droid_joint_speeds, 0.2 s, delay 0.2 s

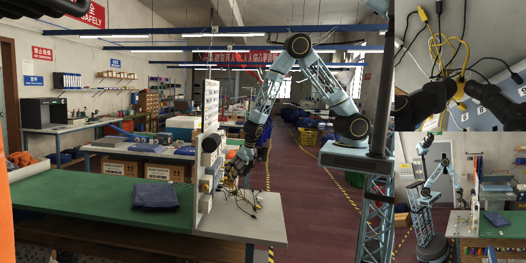R joints -34 35 -8 128 -44 15 8, 569 187 227, 23 -16 -96, 47 88 -4, 8, tips 0 -16 175, 30 95 176, 0 15 177, -30 94 176. Torso joints 709. Base. Camera 7 1655 702, 50 -85 -15, -86 -51 3

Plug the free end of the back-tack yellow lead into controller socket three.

[0.70, -0.07, 0.50, -0.01, -0.40, -0.16, -1.00, 1.00, 0.000, 0.000, 0.000, 0.000, 0.000, 0.000, 0.000, 0.000, 0.000, 0.000, 0.000, 0.000, 0.000, 0.000, 0.000, 0.00]
